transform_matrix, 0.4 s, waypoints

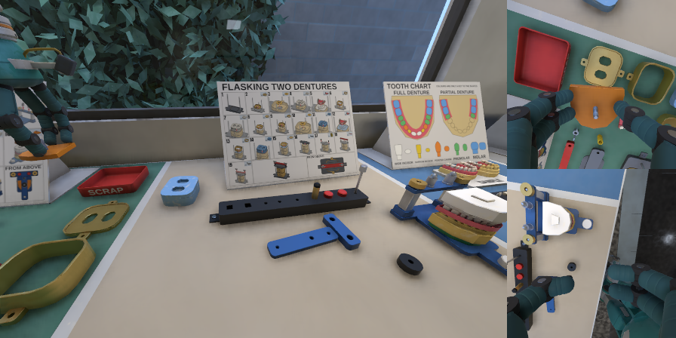R 332 -357 1043, 0 -1 -100, -93 -36 0, 34, tips 0 -27 130, 12 25 130, -12 25 131. L 489 370 973, 0 -2 -100, -91 -41 0, 45, tips 0 35 145, 12 -29 146, -12 -26 146. Base. Head 0 28. Camera 199 3 1071, 88 0 -47, 0 -100 0
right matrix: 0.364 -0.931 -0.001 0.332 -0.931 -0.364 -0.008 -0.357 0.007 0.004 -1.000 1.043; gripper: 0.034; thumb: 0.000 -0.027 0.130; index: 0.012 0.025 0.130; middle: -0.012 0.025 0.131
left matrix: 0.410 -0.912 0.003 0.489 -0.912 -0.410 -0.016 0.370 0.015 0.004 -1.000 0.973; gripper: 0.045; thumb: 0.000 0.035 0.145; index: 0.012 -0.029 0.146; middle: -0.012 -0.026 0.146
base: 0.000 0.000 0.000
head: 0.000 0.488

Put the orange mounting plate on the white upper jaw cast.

right matrix: 0.364 -0.931 -0.002 0.333 -0.931 -0.364 -0.004 -0.360 0.003 0.004 -1.000 1.041; gripper: 0.035; thumb: 0.000 -0.026 0.130
left matrix: 0.409 -0.912 0.002 0.490 -0.912 -0.409 -0.012 0.367 0.012 0.003 -1.000 0.973; gripper: 0.030; thumb: 0.000 0.025 0.143; index: 0.012 -0.021 0.144; middle: -0.012 -0.019 0.145
base: 0.009 -0.043 -0.074
